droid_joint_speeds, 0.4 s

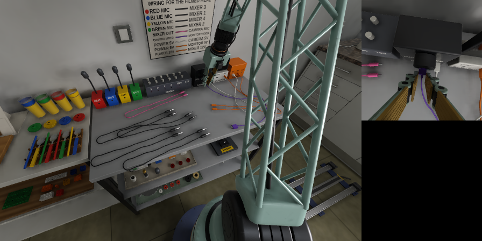R joints 25 33 108 15 25 -37, 778 -300 63, 27 0 -96, -1 -100 0, 21. Torso joints 29. Base. Head -22 47. Camera 54 180 607, 63 -25 -74, -37 -93 0

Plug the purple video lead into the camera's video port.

[-0.02, 0.04, -0.08, -0.04, 0.04, 0.06, 1.00, 0.000, 0.000, 0.000, 0.000, 0.00, 0.00]
